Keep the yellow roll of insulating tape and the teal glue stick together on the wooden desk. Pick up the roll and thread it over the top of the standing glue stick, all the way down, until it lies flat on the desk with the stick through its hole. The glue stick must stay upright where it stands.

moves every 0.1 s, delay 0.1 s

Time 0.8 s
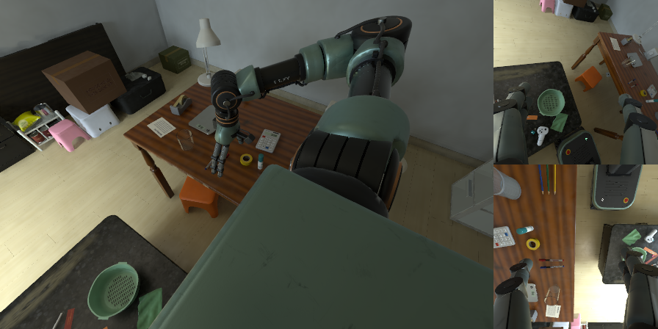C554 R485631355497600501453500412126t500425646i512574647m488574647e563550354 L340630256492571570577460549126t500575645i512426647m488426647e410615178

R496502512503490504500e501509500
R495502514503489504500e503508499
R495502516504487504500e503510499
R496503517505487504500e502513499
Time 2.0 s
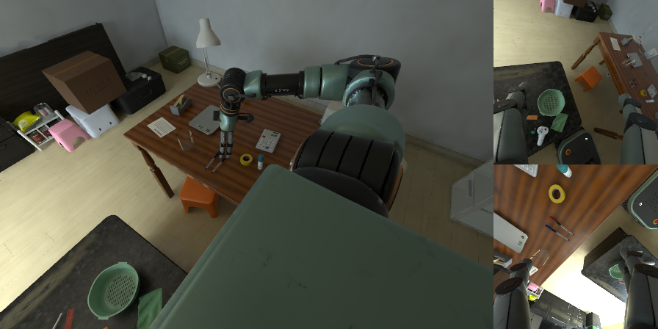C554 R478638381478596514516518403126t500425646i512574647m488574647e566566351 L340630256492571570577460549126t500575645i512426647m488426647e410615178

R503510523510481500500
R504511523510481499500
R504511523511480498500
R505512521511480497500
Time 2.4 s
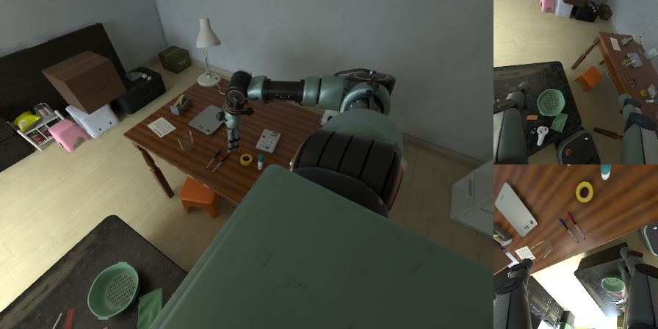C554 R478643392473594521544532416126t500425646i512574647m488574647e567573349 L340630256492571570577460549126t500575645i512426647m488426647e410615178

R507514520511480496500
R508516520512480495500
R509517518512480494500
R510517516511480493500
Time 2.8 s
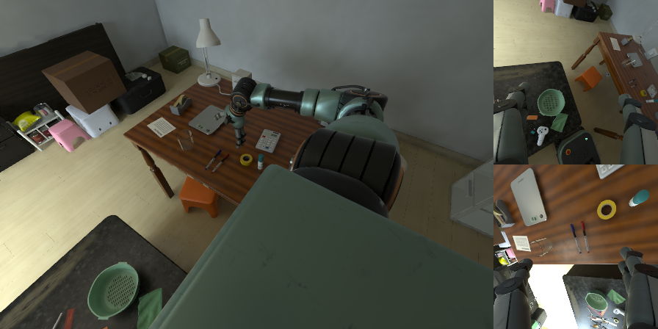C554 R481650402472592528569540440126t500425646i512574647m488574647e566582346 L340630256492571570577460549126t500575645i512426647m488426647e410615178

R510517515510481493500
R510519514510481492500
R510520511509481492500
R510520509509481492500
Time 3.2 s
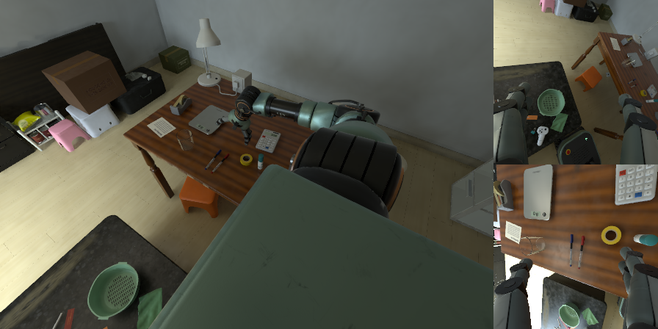C554 R485658409473590533588537469126t500425646i512574647m488574647e565590343 L340630256492571570577460549126t500575645i512426647m488426647e410615178

R510519508509482491500
R510520506508482491500
R510519504507483491500
R510519503506484491500
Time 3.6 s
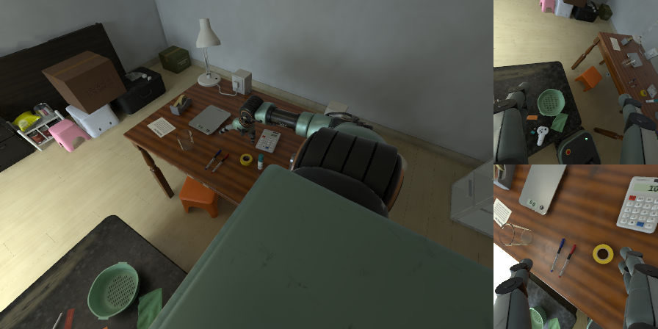C554 R489668412475590537596527499126t500425646i512574647m488574647e563597340 L340630256492571570577460549126t500575645i512426647m488426647e410615178

R509519502506484491500
R508518501506485491500
R508517500505486492500
R507516499504487492500
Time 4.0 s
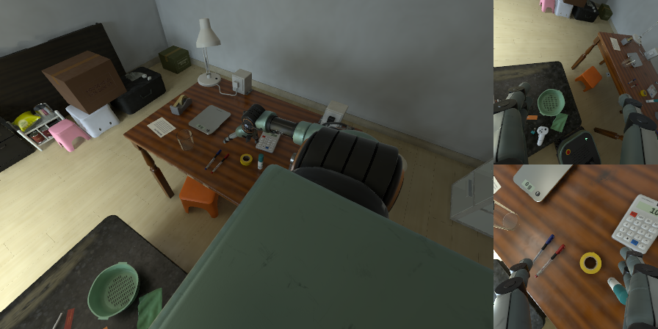C554 R493677414478590539596513524126t500425646i512574647m488574647e560603337 L340630256492571570577460549126t500575645i512426647m488426647e410615178

R506515498503488493500
R506514497503488494500
R506512497503489494500
R505510497502491494500
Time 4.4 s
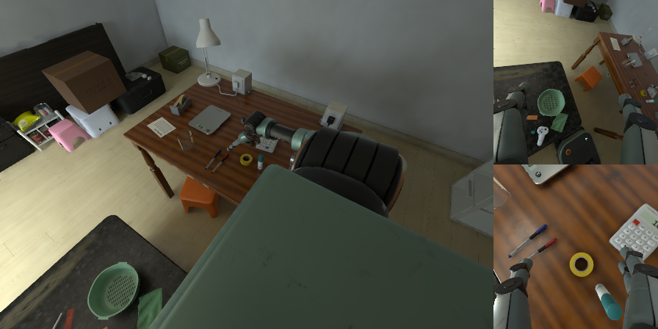C554 R496684413480590539591501542126t500425646i512574647m488574647e559606334 L340630256492571570577460549126t500575645i512426647m488426647e410615178

R503509498502493495500
R503507497502494496500
R503505498501495497500
R502503498500497498500
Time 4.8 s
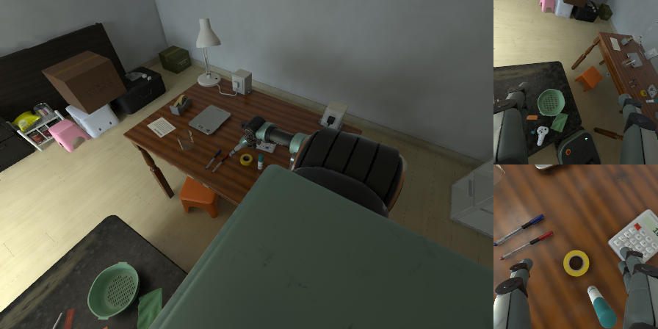C554 R497688413483590539585494552126t500425646i512574647m488574647e557609333 L340630256492571570577460549126t500575645i512426647m488426647e410615178

R501502498500498499500
hold
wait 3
R501498499
R501497498
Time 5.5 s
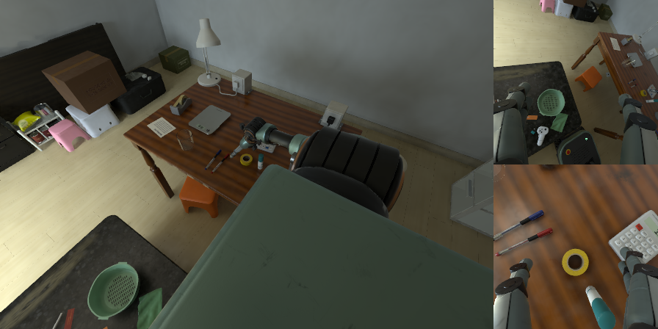C554 R497689412483591539584493554126t500425646i512574647m488574647e556610332 L340630256492571570577460549126t500575645i512426647m488426647e410615178

hold
hold
hold
R501503499t500507500i500494500m500494500
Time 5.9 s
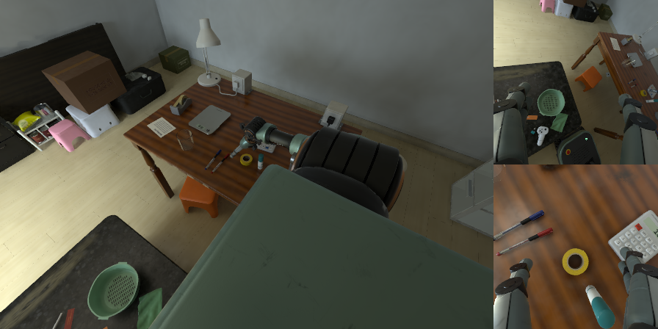C554 R497689412483591539584493554126t500425646i512574647m488574647e557609332 L340630256492571570577460549126t500575645i512426647m488426647e410615178

R501506499500501500500t500512500i500488500m500488500
R501508500t500511500i500489500m500489500
R502508500501501500500t500509499i500490499m500490499
R502509499t500507500i500489500m500489500
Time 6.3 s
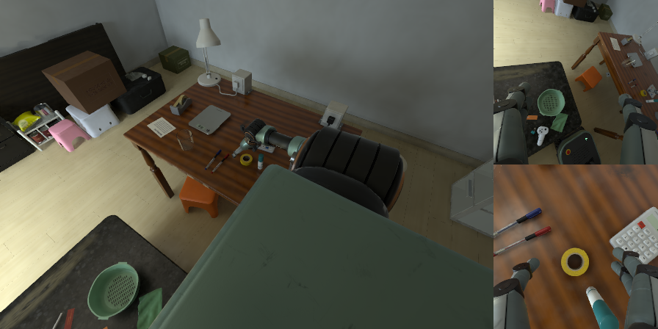C554 R498692412483591539584493553107t500437646i512562647m488562647e555611332 L340630256492571570577460549126t500575645i512426647m488426647e410615178

R502510499500501501500t500506500i500489500m500489500
R501509500t500506500i500488500m500488500
R501509499500501500500t500506500i500496500m500496500
R501509499t500507500i500496500m500496500
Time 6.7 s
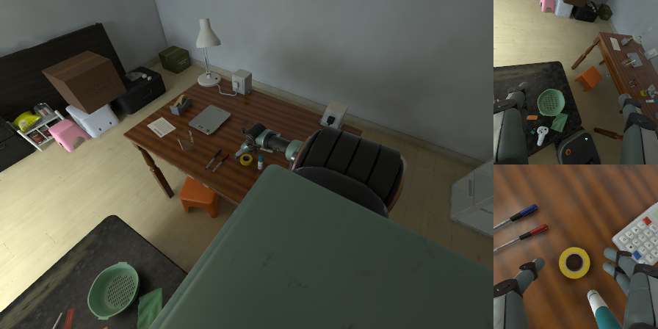C554 R498696413483590539585493552086t500445646i512548647m488548647e553613331 L340630256492571570577460549126t500575645i512426647m488426647e410615178

R501508500501501500500t500508500i500497500m500497500
R501508499t500499500i500496500m500496500
R500508498500501500500t500499500i500498500m500498500
R500507499
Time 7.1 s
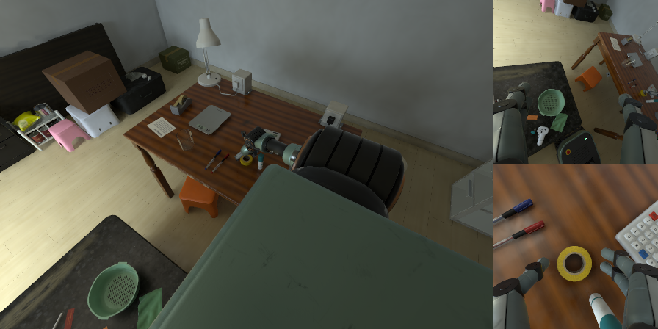C554 R498701412484590540586493551078t500450646i512545647m488545647e550615329 L340630256492571570577460549126t500575645i512426647m488426647e410615178

R500506500t500505500i500497500m500497500
R501507499t500504500i500501500m500501500
R501505499i500499500m500499500
R501504499i500501500m500501500
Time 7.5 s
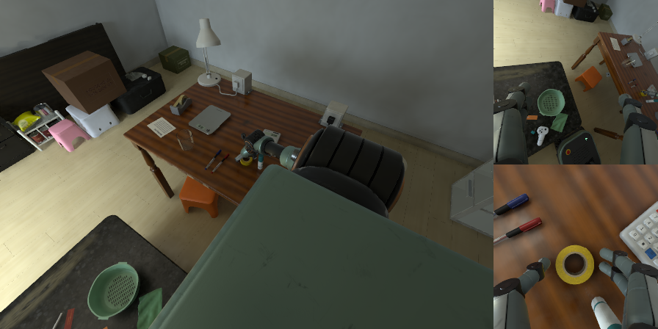C554 R498704412484590540586493551074t500453646i512544647m488544647e547616329 L340630256492571570577460549126t500575645i512426647m488426647e410615178

R501504499m500501500
R500504499
R500503499i500501500
hold
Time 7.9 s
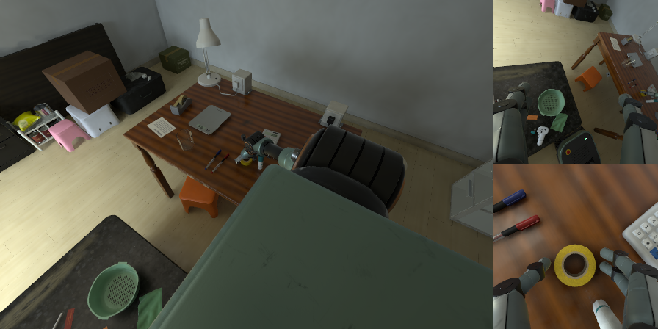C554 R498707413484590540586493551074t500453646i512544647m488545647e545617329 L340630256492571570577460549126t500575645i512426647m488426647e410615178

hold
hold
Rt500510500i500493500m500493500
hold
Rm500493500
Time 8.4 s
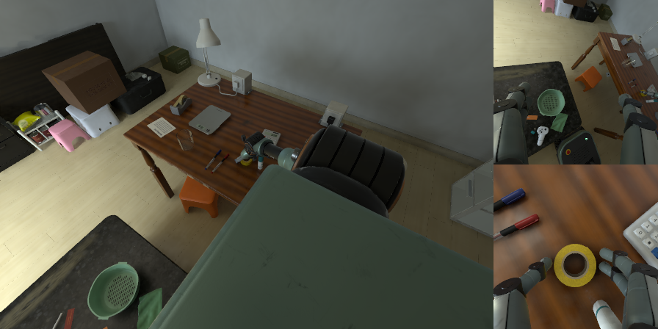C554 R498707413484590540586493551067t500458646i512542647m488542647e545617329 L340630256492571570577460549126t500575645i512426647m488426647e410615178

Rm500494500
Rm500494500
Rt500502499m500493499
hold
Rt500503499
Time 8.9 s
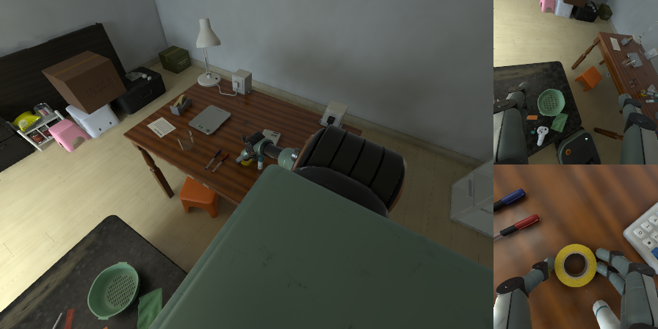C554 R498707413484590540586493551059t500461646i512538647m488536647e545617329 L340630256492571570577460549126t500575645i512426647m488426647e410615178

Rt500505499
Rt500506499
Rt500508499
hold
R500498499
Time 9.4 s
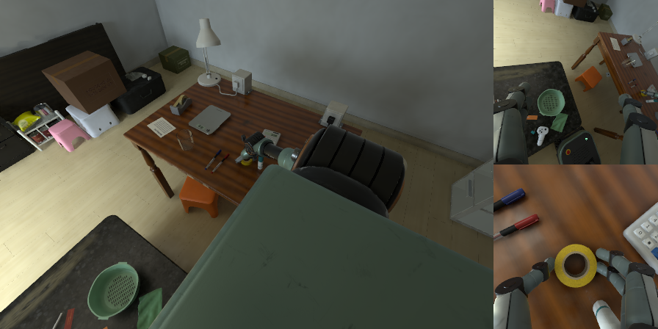C554 R498707413484590540586493551058t500462645i512538647m488537647e545617329 L340630256492571570577460549126t500575645i512426647m488426647e410615178

R500493500
R501486500
R501475499500501500500
R501466499500502500500
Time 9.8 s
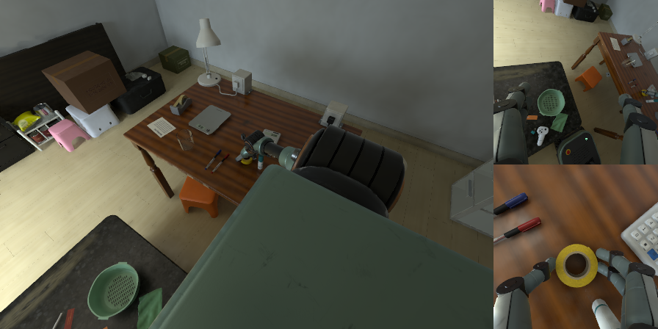C554 R498704413484590540586493551057t500464645i512538647m488538647e547616329 L340630256492571570577460549126t500575645i512426647m488426647e410615178

R501458499500502500500
R502455498500503500500
R506455496500504500500
R512461492500504500500
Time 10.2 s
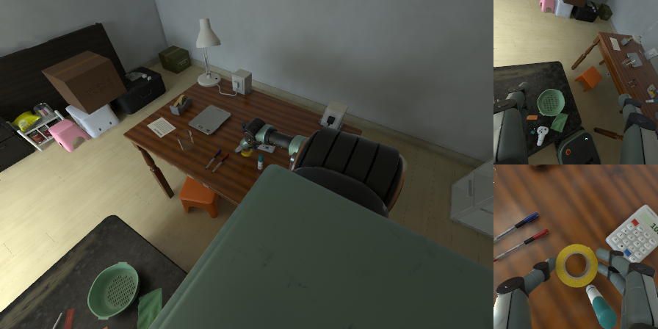C554 R499687413486590541588492547057t500464645i512538647m488538647e558609333 L340630256492571570577460549126t500575645i512426647m488426647e410615178

R523476485500504500500
R531492480500504500500
R530500481499503500500
R524502484499502500500
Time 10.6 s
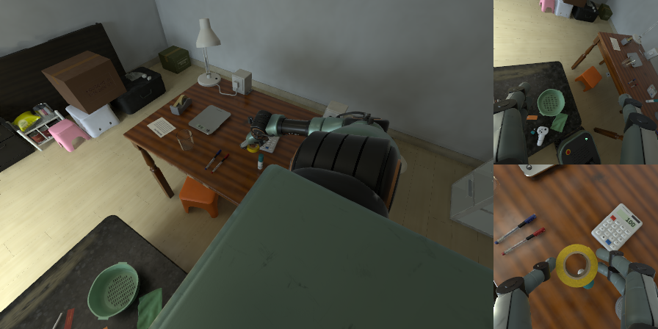C554 R507677407489590542591492542057t500464645i512538647m488538647e572591338 L340630256492571570577460549126t500575645i512426647m488426647e410615178

R517501489
R510500493500501500500
R505499495
hold
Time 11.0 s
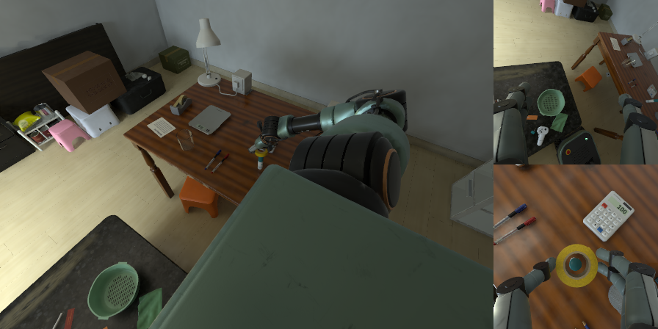C554 R515678402489590542591492540057t500464645i512538647m488538647e576579341 L340630256492571570577460549126t500575645i512426647m488426647e410615178

hold
hold
R501502499
R500507499
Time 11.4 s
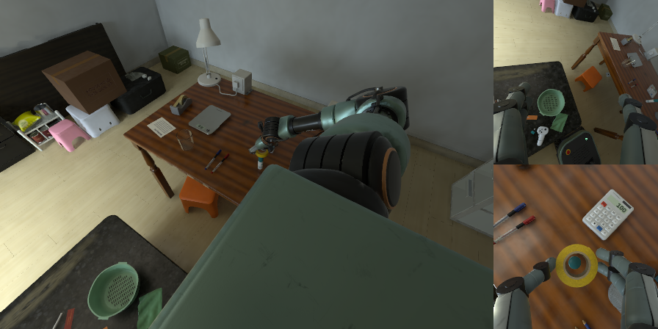C554 R515678402490590542592492539057t500464645i512538647m488538647e576578342 L340630256492571570577460549126t500575645i512426647m488426647e410615178

R500509499
R500509498
R500510498
R501511499
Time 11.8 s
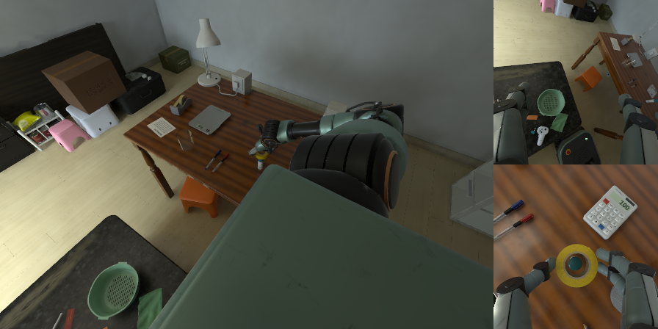C554 R515682402490590542592492540057t500464645i512538647m488538647e576586337 L340630256492571570577460549126t500575645i512426647m488426647e410615178

R501515499
R500518499
R500521499
R501521499
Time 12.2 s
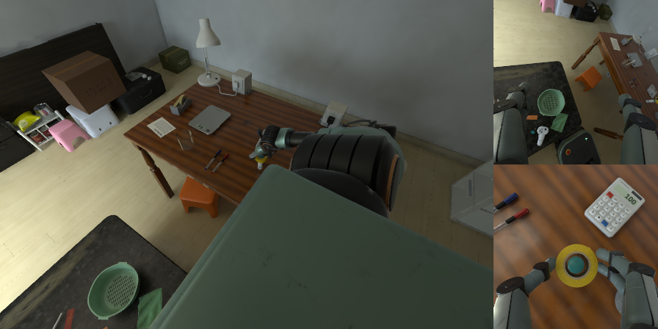C554 R515689402490590542592492539057t500464645i512538647m488538647e574597332 L340630256492571570577460549126t500575645i512426647m488426647e410615178

R501522498
R500522499
R500521499
R500519499
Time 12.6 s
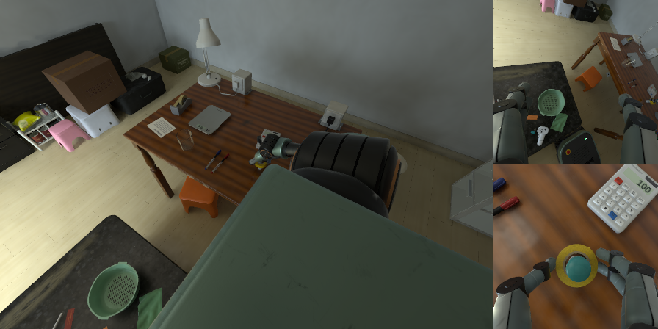C554 R515699402490590542592492539057t500464645i512538647m488538647e568607326 L340630256492571570577460549126t500575645i512426647m488426647e410615178

R501515498
R500509498
R501504499
hold
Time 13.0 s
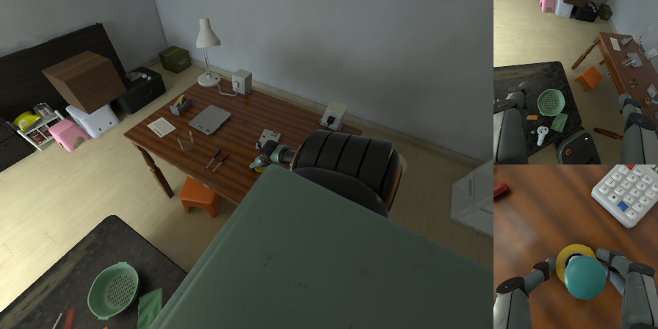C554 R515707401490590542592492539057t500464645i512538647m488538647e564612324 L340630256492571570577460549126t500575645i512426647m488426647e410615178

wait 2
Rt500499500m500497500
Rt500501500m500499500
Rt500499500i500502500m500502500
Rt500498500i500503500m500503500
R500499499t500496500i500505500m500504500
Rt500491500i500508500m500507500
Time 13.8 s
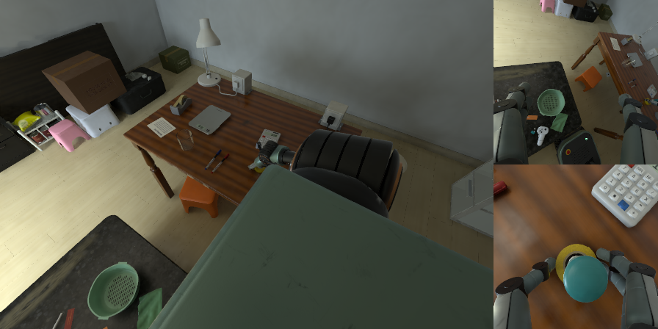C554 R515707401490590542592492539061t500462645i512539647m488540647e564613324 L340630256492571570577460549126t500575645i512426647m488426647e410615178

Rt500491500m500507500
hold
hold
hold
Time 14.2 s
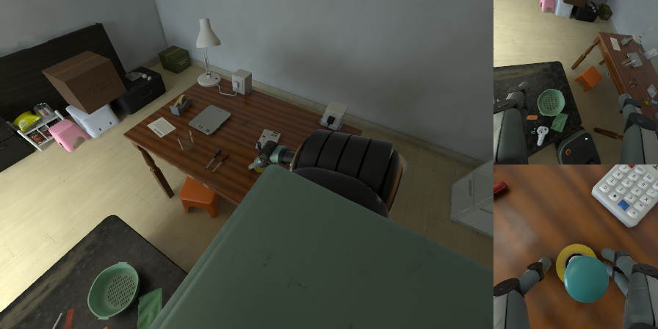C554 R515707401490590542592492539077t500452645i512547647m488547647e564613323 L340630256492571570577460549126t500575645i512426647m488426647e410615178

R501495499
R501490500
R501481499
R502471498
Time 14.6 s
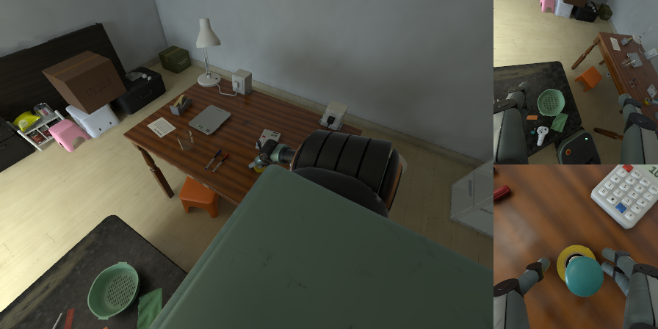C554 R515704401490590542592492539078t500452645i512547647m488547647e565611324 L340630256492571570577460549126t500575645i512426647m488426647e410615178

R502463494
R504459487
R505464482
R505472481
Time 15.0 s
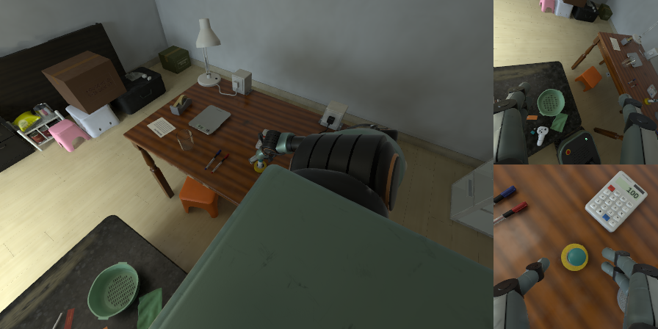C554 R516688398490590542592492540078t500452645i512547647m488547647e575596331 L340630256492571570577460549126t500575645i512426647m488426647e410615178

R505476482
R505480485
R502487488
R500495493
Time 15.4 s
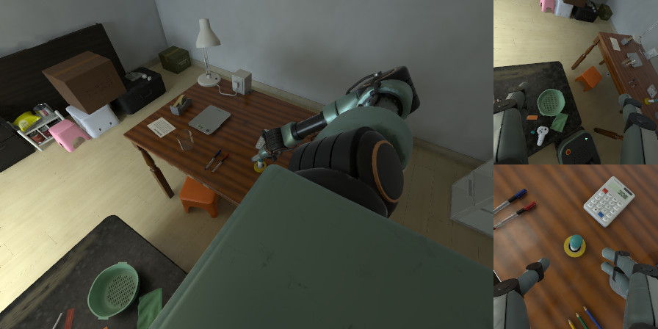C554 R518679391490590542591492540078t500452645i512547647m488547647e575570345 L340630256492571570577460549126t500575645i512426647m488426647e410615178

hold
hold
R502498499
hold
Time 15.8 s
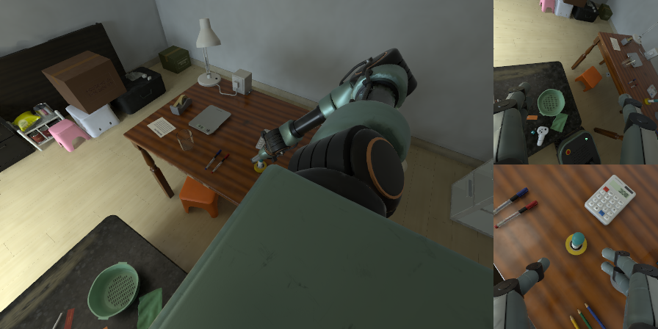C554 R518679390490590542592492539078t500452645i512547647m488547647e571564349 L340630256492571570577460549126t500575645i512426647m488426647e410615178

hold
hold
hold
hold
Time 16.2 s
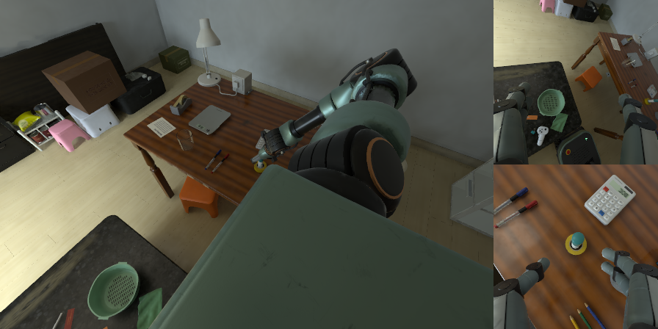C554 R518679390490590542592492539078t500452645i512547647m488547647e571564349 L340630256492571570577460549126t500575645i512426647m488426647e410615178

hold
hold
hold
hold
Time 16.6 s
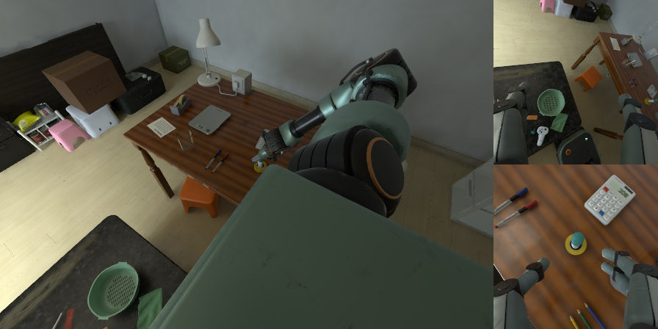C554 R518679390490590542592492539078t500452645i512547647m488547647e571564349 L340630256492571570577460549126t500575645i512426647m488426647e410615178

hold
hold
hold
hold
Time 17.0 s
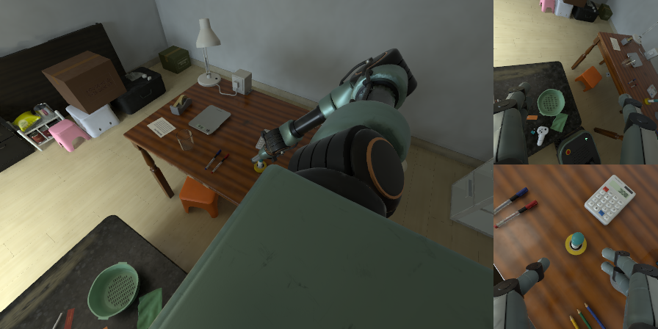C554 R518679390490590542592492539078t500452645i512547647m488547647e571564349 L340630256492571570577460549126t500575645i512426647m488426647e410615178

done
